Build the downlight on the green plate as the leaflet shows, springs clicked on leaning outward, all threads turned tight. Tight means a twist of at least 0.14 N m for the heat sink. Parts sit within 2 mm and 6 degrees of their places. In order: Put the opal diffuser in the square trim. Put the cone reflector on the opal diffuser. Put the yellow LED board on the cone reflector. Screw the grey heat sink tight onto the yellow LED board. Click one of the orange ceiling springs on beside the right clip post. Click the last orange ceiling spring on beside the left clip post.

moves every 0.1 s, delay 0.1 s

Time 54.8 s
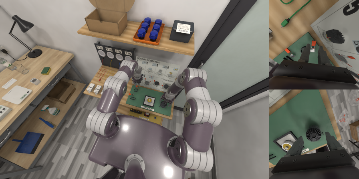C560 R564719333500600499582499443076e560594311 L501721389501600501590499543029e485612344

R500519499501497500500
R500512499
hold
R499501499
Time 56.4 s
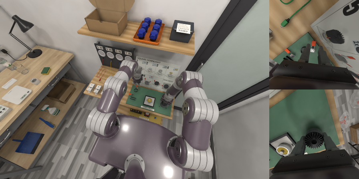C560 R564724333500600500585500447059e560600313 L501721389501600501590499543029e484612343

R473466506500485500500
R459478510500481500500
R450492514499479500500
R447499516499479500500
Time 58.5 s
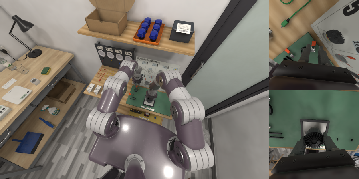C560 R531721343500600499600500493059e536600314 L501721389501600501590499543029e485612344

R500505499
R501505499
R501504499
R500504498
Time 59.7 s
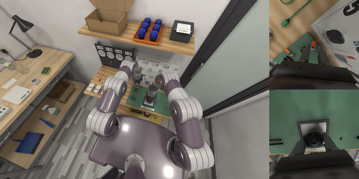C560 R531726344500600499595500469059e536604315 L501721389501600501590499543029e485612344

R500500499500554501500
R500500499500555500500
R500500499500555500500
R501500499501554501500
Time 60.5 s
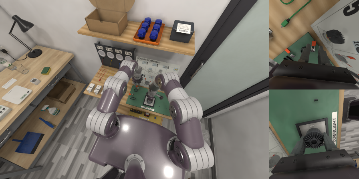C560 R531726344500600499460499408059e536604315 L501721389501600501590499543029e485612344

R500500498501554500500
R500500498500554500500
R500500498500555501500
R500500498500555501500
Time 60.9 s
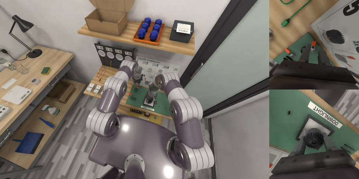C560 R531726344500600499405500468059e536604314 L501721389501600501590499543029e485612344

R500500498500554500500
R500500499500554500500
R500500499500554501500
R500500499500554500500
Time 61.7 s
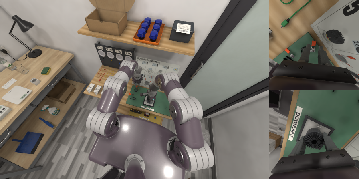C560 R531726344500600499478501598059e536604314 L501721389501600501590499543029e485612344

R500500499500554500500
R500500499500554501500
R500500499500554501500
R500500499500555500500
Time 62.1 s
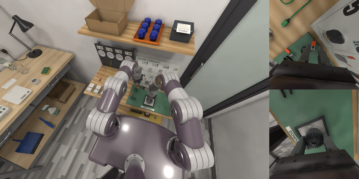C560 R531726343500600499557501582059e536604314 L501721389501600501590499543029e485612344

R500500499500552500500
R500500499501531501500
R500500499501511500500
R500500499500502500500
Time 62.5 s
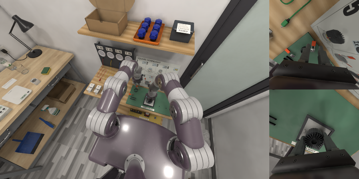C560 R531726343500600500593500536059e536604314 L501721389501600501590499543029e485612344

hold
hold
R500500499500500500511
hold
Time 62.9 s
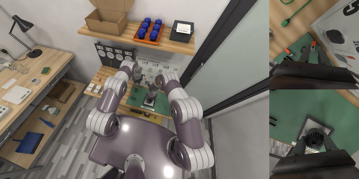C560 R531726343500600499593500535059e536604314 L501721389501600501590499543029e485612344

hold
hold
R500499499500496500500
R500499499500476500500
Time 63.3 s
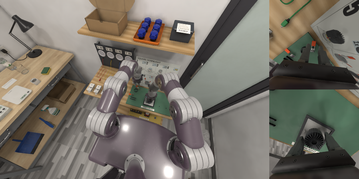C560 R531726343500600499593500536070e536605314 L501721389501600501590499543029e485612344

R501499499500456500500
R501499499501448500500
R500499499501446500500
R500499499500445500500
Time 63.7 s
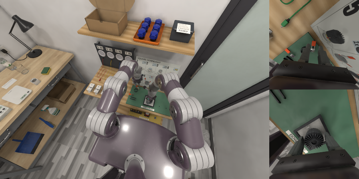C560 R531726343500600500552500585070e536605314 L501721389501600501590499543029e485612344

R500499499499445500500
R501500499500446500500
R501500499500446500500
R500499499500446500500
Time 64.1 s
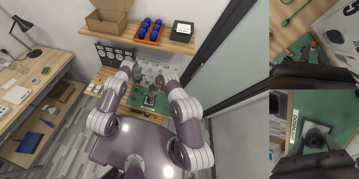C560 R531726343500600500471500596070e536605314 L501721389501600501590499543029e485612344

R500499499500446500500
R500499499500446500500
R500499498500445500500
R500499498500445500500
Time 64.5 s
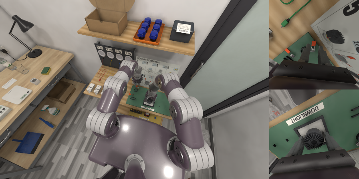C560 R531726343500600499410500543070e536605314 L501721389501600501590499543029e485612344

R500499499501446500500
R501499499501446500500
R501499499500445500500
R500499499500445499500
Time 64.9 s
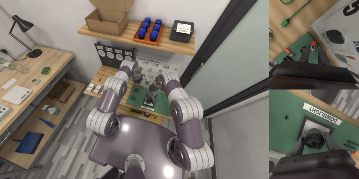C560 R531726343499600500408499461070e536605314 L501721389501600501590499543029e485612344

R500499499500446499500
R500499499500446500500
R500499499500445500500
R501499499501446500500
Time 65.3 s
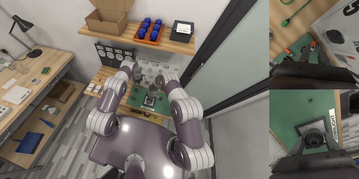C560 R531726343500600499467499406070e536605314 L501721389501600501590499543029e485612344

R501499499501447500500
R500500499500446500500
R500499499500446500500
R500499499500445500500
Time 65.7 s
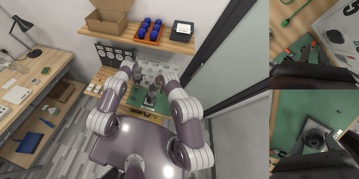C560 R531726344499600499547500412070e536605314 L501721389501600501590499543029e485612344

R500499498501445500500
R500499498501446500500
R501499499500450500500
R501499499500469500500
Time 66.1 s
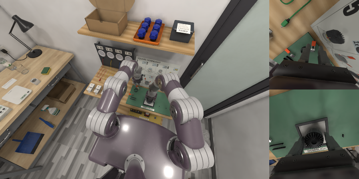C560 R531726343500600499597500476070e536605314 L501721389501600501590499543029e485612344

hold
hold
R500499499500500500500
hold
R500500499500500500483
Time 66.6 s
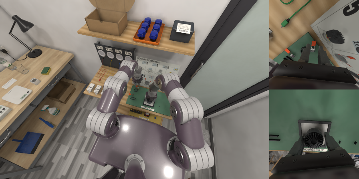C560 R531726343500600499600500494070e536605314 L501721389501600501590499543029e485612344

hold
hold
hold
R500499499501504500491
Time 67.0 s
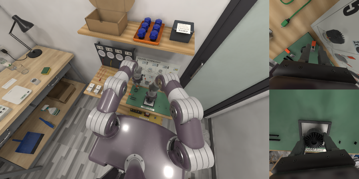C560 R531726343500600499600500494059e536605314 L501721389501600501590499543029e485612344

R500499499501523500500
R500499499500544500500
R500500499500553500500
R500499499500554500500
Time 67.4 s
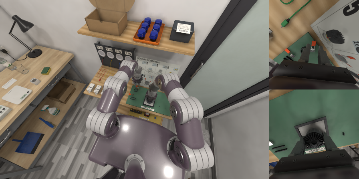C560 R531726343500600499587500450059e536605314 L501721389501600501590499543029e485612344

R500499499500554500500
R500499499500554500500
R500499499500554500500
R500499499500554500500
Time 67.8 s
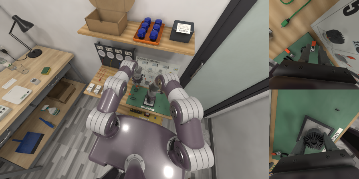C560 R531726343500600500521500402059e536605314 L501721389501600501590499543029e485612344

R500499499500554500500
R500499499500555501500
R500499499500554501500
R500499499500554500500
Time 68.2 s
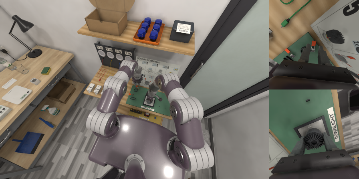C560 R531726343500600500442500419059e536605314 L501721389501600501590499543029e485612344

R500499499500554500500
R500499499500554501500
R500499499500555501500
R500499499500555501500
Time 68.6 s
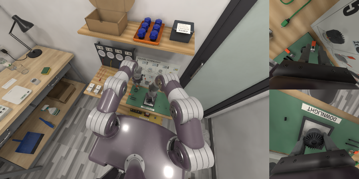C560 R531726343500600499401500488059e536605314 L501721389501600501590499543029e485612344

R500499499500554500500
R500500499500554500500
R500499499500555501500
R500499499501555501500
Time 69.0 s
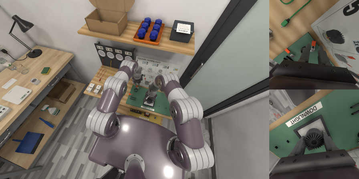C560 R531727344500600499425501566059e536605314 L501721389501600501590499543029e485612344

R500499499500554500500
R500500499500554500500
R500499499501554500500
R500499499501554500500
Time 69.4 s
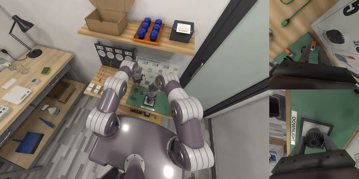C560 R531727344500600499499501600059e536605314 L501721389501600501590499543029e485612344

R500500499500554501500
R500500499500554501500
R500499499501554500500
R500499499500550500500
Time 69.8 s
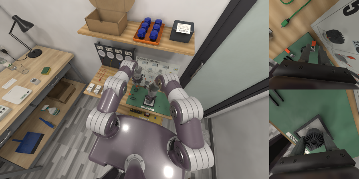C560 R531727344500600499573501568059e536605314 L501721389501600501590499543029e485612344

R500499499500531500500
hold
hold
R500499499500500500500
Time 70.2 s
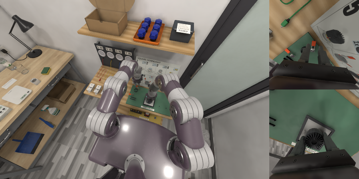C560 R531727343500600499593500536059e536605314 L501721389501600501590499543029e485612344

hold
R500499498500500500511
hold
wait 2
R501499499501497500500
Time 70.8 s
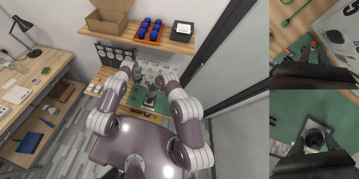C560 R531727343500600499593501536070e536605314 L501721389501600501590499543029e485612344

R501499499501479500500
R500499499500459500500
R500499500500451500500
R500499500500450500500
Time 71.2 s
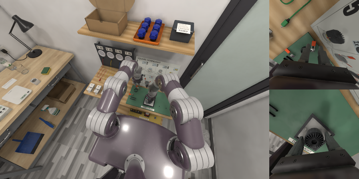C560 R531727343500600499577501564070e536605314 L501721389501600501590499543029e485612344

R500499499500450500500
R500500498500453500500
R501500498500471500500
R501499499
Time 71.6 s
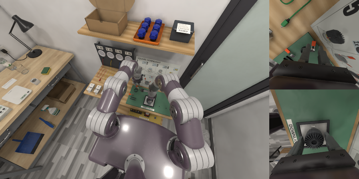C560 R531727343500600499512501599070e536606314 L501721389501600501590499543029e485612344

R500499499500499500500
R500499499
R500499499500500500483
hold
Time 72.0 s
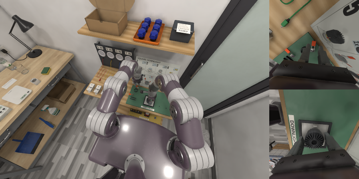C560 R531727343500600499504501600070e536606314 L501721389501600501590499543029e485612344

hold
hold
R500499498501503500492
R500499498501519500500
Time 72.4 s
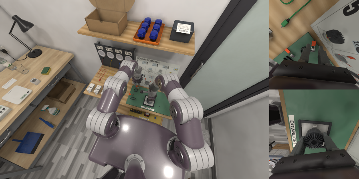C560 R531727344500600499505501600059e536606314 L501721389501600501590499543029e485612344

R501499499500537500500
R501499499500544500500
R500499499500543500500
R500499499500533500500
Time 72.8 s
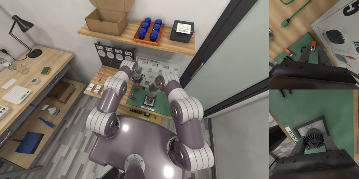C560 R531727343500600499555501583059e536605314 L501721389501600501590499543029e485612344

R500499499500522500500
R500499499500512500500
hold
hold
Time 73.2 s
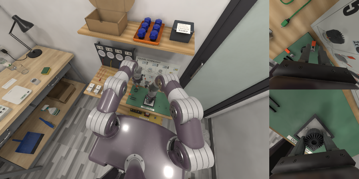C560 R531727343500600499576501565059e536606314 L501721389501600501590499543029e485612344

R500499499500501500511
hold
hold
hold
hold
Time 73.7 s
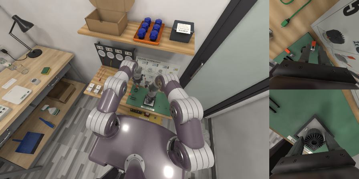C560 R531727344500600499577501564070e536606314 L501721389501600501590499543029e485612344

hold
R501489498 L500505500
R502477498501498500500 L499512501500499500500
R508466497501489500500 L499515501
R518462494500479500462 L499516500
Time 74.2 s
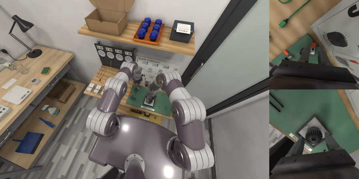C560 R532720343500600500574500567070e536601313 L501725389501600500590499543029e485616344

R533471490499469500500 L500513499
R545484487499462500500 L501508499501499500471
R550491485499456499500
R551492485500453499500
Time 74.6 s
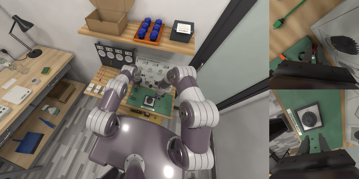C560 R547709339499600500533500594032e546589310 L501730390501600500590499544015e485622344

R551492485500453499500 L500500499
R551492485499455499500
R550493485499459499500
R545493487499467499500
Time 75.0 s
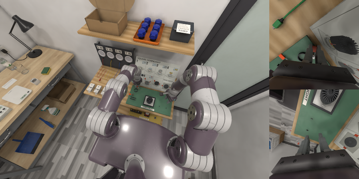C560 R569706333499600500465500594032e561584306 L501730390501600501590499544015e484622344

R535494490499477499500
R524496492500486499500
R511498495
R503499498
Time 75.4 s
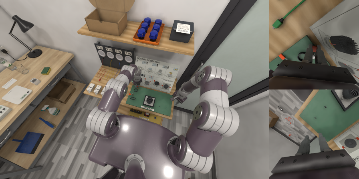C560 R582704329500600500439500579032e571582302 L501730390501600501590499544015e484622344

hold
hold
hold
hold
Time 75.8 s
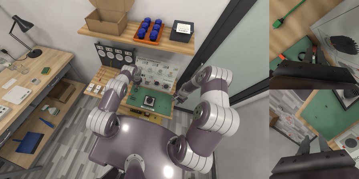C560 R583704329500600499439500579032e572582302 L501730390501600501590499544015e484622344

L500494499
L501488497
L508488490
L515493481
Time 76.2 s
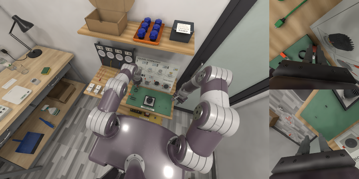C560 R583704329500600499439501579032e572582302 L502727389501600501590499544015e484619344

L520496476
L522498474
L519501478
L514505483
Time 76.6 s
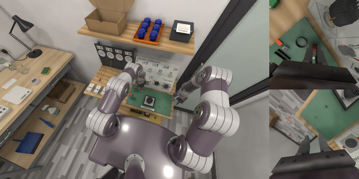C560 R582704329500600499439501579032e572582302 L510726379500600501590499544015e491614341

L507508491
L501510496
L499506499
L499501499500500500517
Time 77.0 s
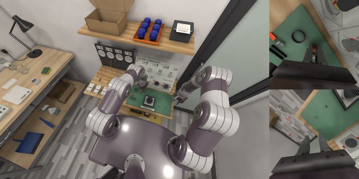C560 R582704329500600499439501579032e572582302 L513730376500600500590499544015e494616339

hold
hold
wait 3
L503499493
L506500487
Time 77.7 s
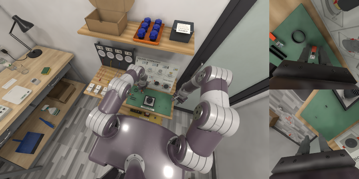C560 R583704329500600499439501579032e572582302 L513730376500600501590499544032e494616339

L508500483500501500500
L509500480500501500500
L508500483
L506500487
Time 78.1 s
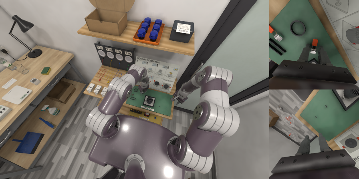C560 R583704329500600499439501579032e572582302 L517730369500600501590499543032e497614336

L503500493
L500500497499500499468
hold
L500500500500500500500
